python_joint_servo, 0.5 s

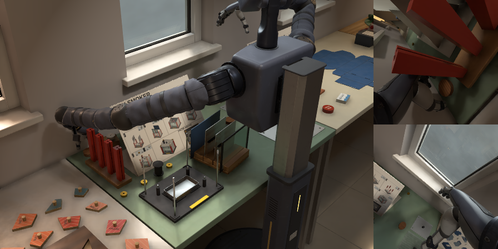R joints 114 57 -65 131 96 -101 67, 383 -181 465, 0 0 -100, 99 14 1, 96, tips 15 -26 114, 21 121 115, 4 121 116, -13 121 112, -29 118 92. L joints 59 47 -61 35 111 -79 -133, 596 459 48, 35 2 -94, 20 98 10, 45, tips 15 -5 125, 15 -88 126, 6 -43 75, -10 -40 66, -22 -39 60. Torso joints 760. Base. Camera -811 1096 1062, 65 -55 -53, -65 -76 -1
right.servo_j([1.997, 0.987, -1.136, 2.279, 1.667, -1.756, 1.170])
right.gripper.move(0.096)
right.move_thumb(0.015, -0.026, 0.114)
right.move_index(0.021, 0.121, 0.115)
right.move_middle(0.004, 0.121, 0.116)
right.move_ring(-0.013, 0.121, 0.112)
right.move_little(-0.029, 0.118, 0.092)
left.servo_j([1.026, 0.820, -1.062, 0.611, 1.932, -1.370, -2.317])
left.gripper.move(0.045)
left.move_thumb(0.015, -0.005, 0.125)
left.move_index(0.015, -0.088, 0.126)
left.move_middle(0.006, -0.043, 0.075)
left.move_ring(-0.010, -0.040, 0.066)
left.move_little(-0.022, -0.039, 0.060)
torso.move(0.760)
base.move(0.000, 0.000, 0.000)

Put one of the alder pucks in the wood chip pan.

right.move_thumb(0.015, -0.027, 0.114)
right.move_middle(0.004, 0.122, 0.116)
right.move_ring(-0.013, 0.122, 0.113)
right.move_little(-0.028, 0.117, 0.093)
left.servo_j([1.014, 0.781, -1.055, 0.544, 1.924, -1.354, -2.363])
left.gripper.move(0.040)
left.move_thumb(0.015, -0.007, 0.125)
left.move_index(0.015, -0.087, 0.126)
left.move_little(-0.021, -0.039, 0.060)
